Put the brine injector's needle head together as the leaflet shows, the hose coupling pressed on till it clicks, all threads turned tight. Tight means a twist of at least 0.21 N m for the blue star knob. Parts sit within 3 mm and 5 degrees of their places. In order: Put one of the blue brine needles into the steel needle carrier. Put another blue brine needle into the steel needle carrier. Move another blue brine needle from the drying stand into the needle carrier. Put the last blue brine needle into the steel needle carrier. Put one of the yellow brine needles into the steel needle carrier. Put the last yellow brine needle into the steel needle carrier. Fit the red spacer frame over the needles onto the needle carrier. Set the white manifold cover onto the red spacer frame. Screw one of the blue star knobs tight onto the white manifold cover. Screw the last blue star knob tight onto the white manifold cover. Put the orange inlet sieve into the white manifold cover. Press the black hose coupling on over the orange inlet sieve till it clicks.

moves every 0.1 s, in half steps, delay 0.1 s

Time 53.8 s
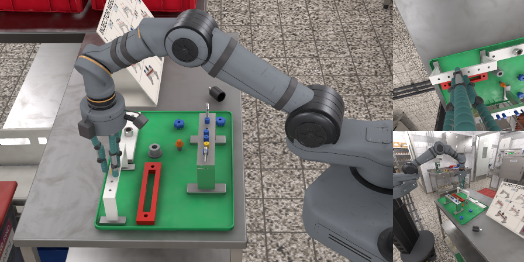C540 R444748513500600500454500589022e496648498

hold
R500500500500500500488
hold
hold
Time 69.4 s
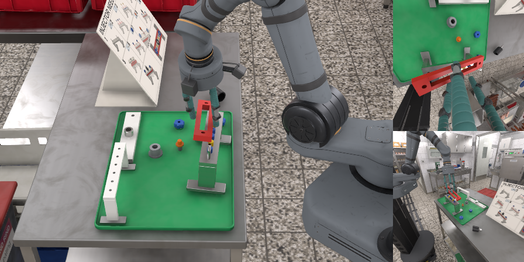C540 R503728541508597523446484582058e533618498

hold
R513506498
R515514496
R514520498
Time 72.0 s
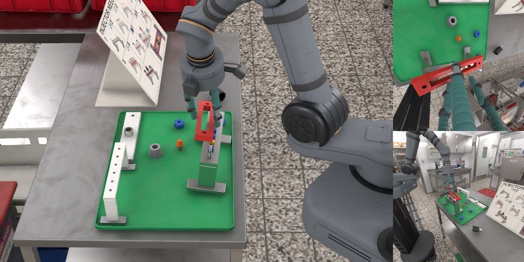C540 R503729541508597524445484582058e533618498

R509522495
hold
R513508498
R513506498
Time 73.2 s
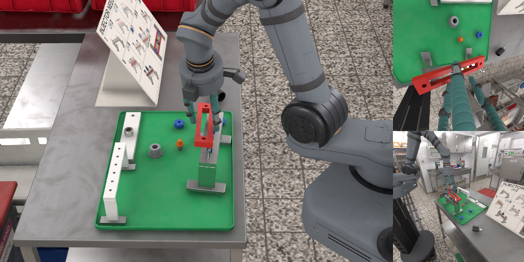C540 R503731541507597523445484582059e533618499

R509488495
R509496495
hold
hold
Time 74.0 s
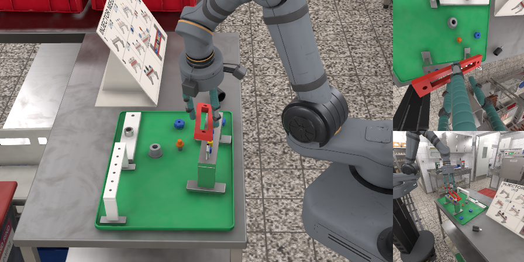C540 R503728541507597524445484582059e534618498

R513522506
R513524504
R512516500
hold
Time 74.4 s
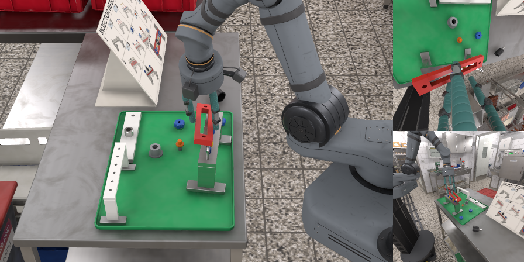C540 R503732542507597523445484582059e532619500

hold
hold
hold
hold
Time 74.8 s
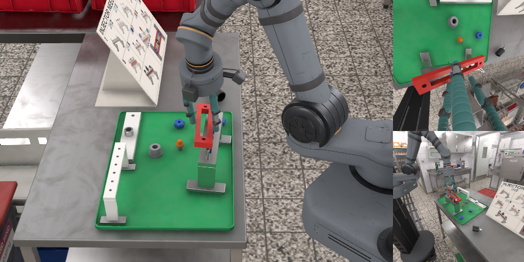C540 R503732542507597523445484582059e532619500

hold
hold
R514504498
R510512500
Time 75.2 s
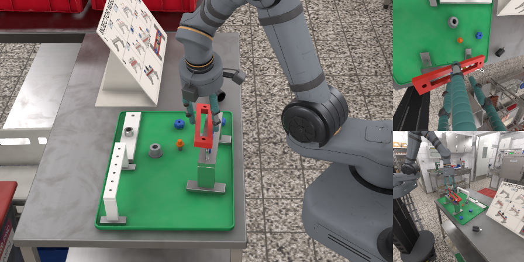C540 R503732542507597524445484582059e532619500

R508522499
R508530499
R509534497
R511530498499510496490
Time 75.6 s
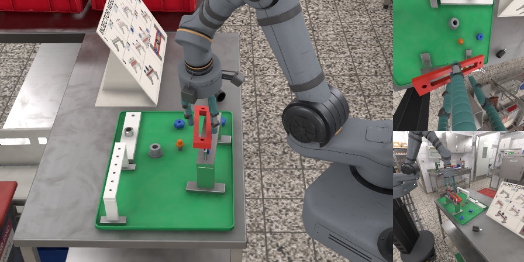C540 R501735542506597523444484582060e529620502

hold
R513520498
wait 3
R509514497
R506508499
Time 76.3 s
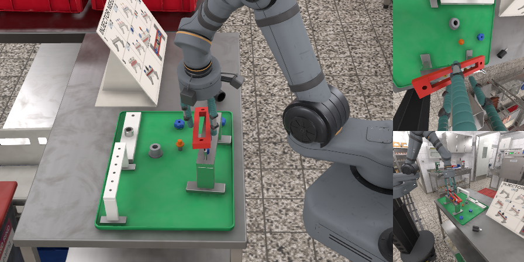C540 R501736542506597523445484582059e529620502

R504500499
R502496498
R504500499
R506508499
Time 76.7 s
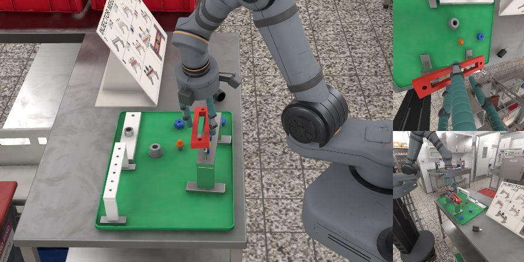C540 R500735542508597523446485583059e528621501

R506516499
R508518499
R508520499
hold
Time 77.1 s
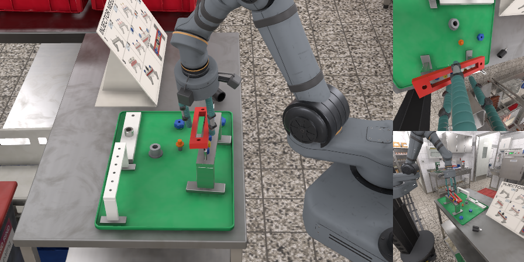C540 R500736542507597523446485583059e528621502

hold
R511512498
R513506498
R514500498
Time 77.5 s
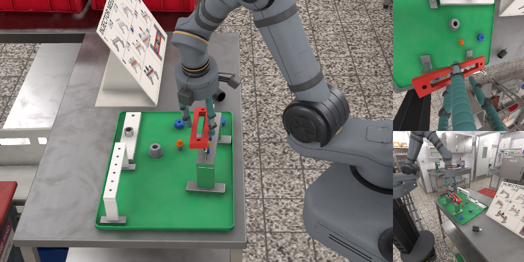C540 R500736542507597523446485582059e528621502

R517496497
R517500497
R515510496
R513516496
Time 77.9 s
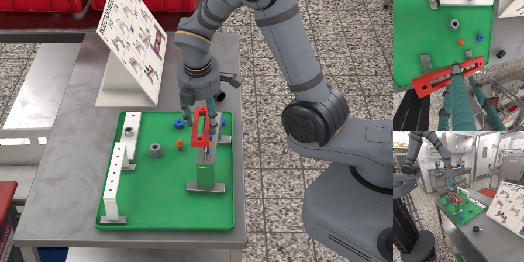C540 R501735542506597524445483582058e529620501

R514518498
R514520498
hold
hold
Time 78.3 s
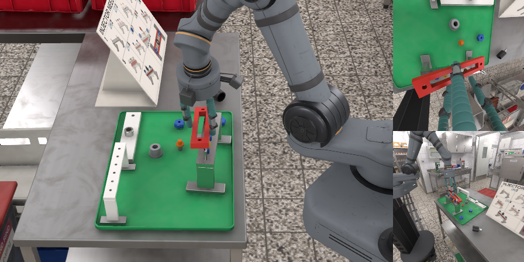C540 R501736542506597523445484582058e529620502

R515512496
R517506497
R519500497
R519496497
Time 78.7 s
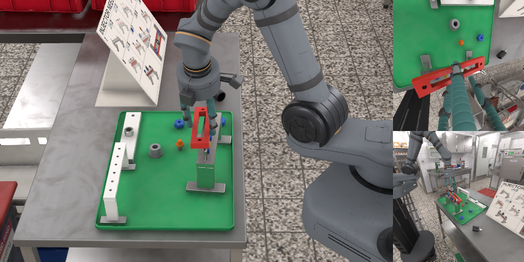C540 R501735542506597523444484582058e530620501

R517500497
R515510496
R515516496
R517520497
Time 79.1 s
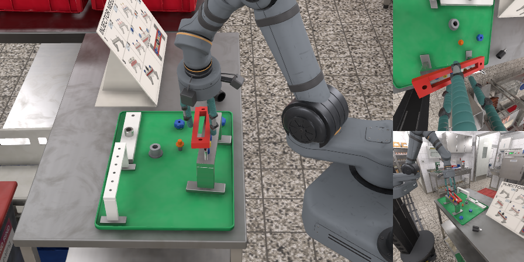C540 R501736542506597524444483581058e529620501

hold
hold
hold
R517514497
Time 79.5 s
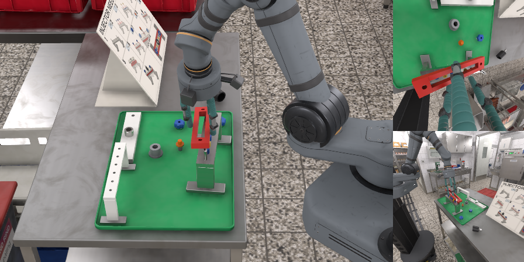C540 R501736542506597524444483581058e529620501

R517506497
R515500494
R515496494
R515500494
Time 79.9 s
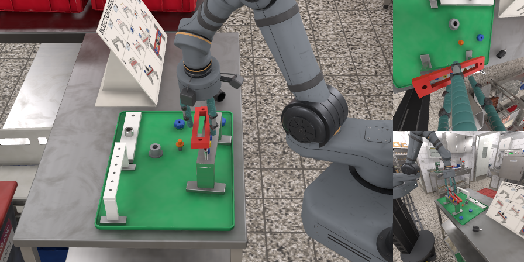C540 R501735542506597524445484582058e530620501

R515510496
R515516496
R515518496
R515520496
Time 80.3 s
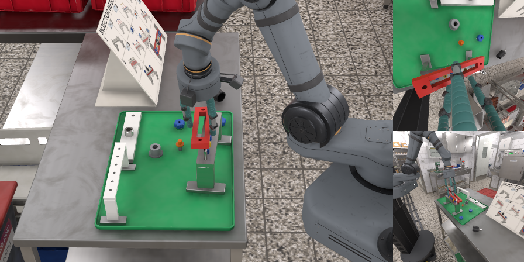C540 R501736542506597524444483581058e529620501

hold
hold
R514514498
R514506498
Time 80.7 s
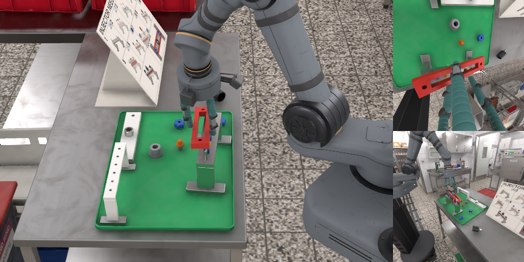C540 R501736542506597524444484581058e529620501

R516500501
R516496501
R516500501
R514510500
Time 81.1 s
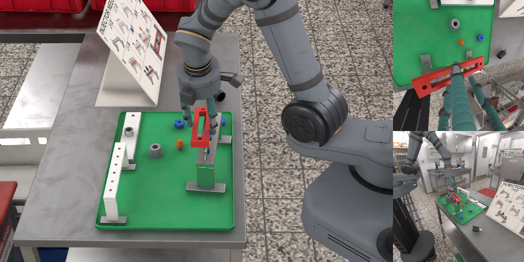C540 R501735542506597523444484582058e530620501

R514518500
R516520499
R516518499499510496504
hold
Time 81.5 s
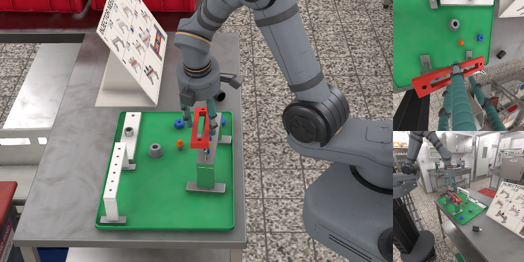C540 R501736542506597524445483582058e529620502

hold
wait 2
R514512498
R514506498
R513500498
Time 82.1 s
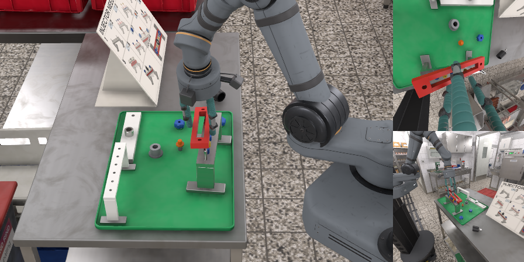C540 R501736542506597524445483582058e529620501

R513496498
R513500496
R513510496
R513516496
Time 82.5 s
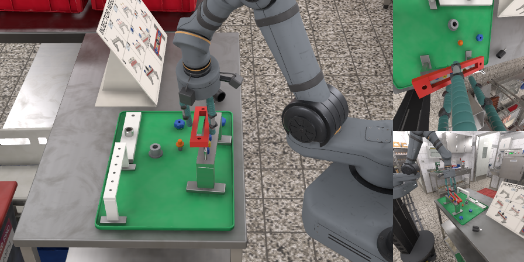C540 R500736542506597524445483582059e529620501

R513518498
R513520498497508495500
hold
hold
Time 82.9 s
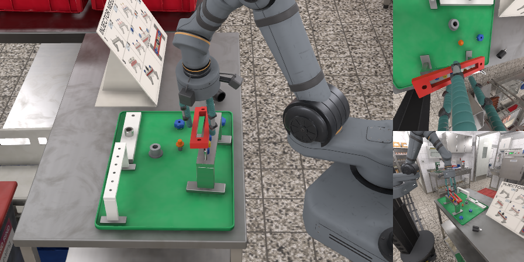C540 R500736542507597523445484582059e528621502

R515512496
R517506497
R521500497
R521496495
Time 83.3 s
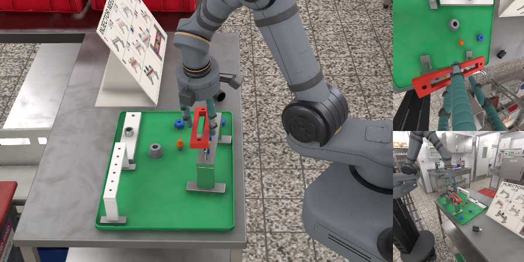C540 R501736542506597524445483582059e529620501

R521500497
R517510497
R517516497
R517520497
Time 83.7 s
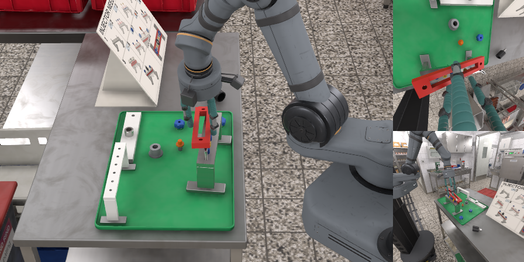C540 R501736542506597525444483581059e529620501

hold
hold
R517512497
R517506497497508493500
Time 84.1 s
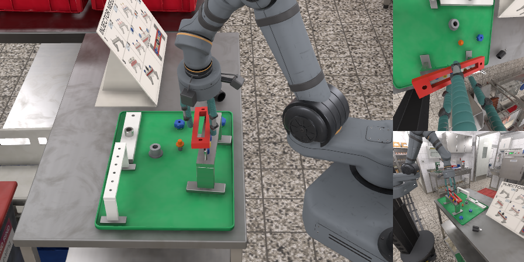C540 R501736542506597524444483581059e529620501

R515500496
R514496498
R513500498
R513510496
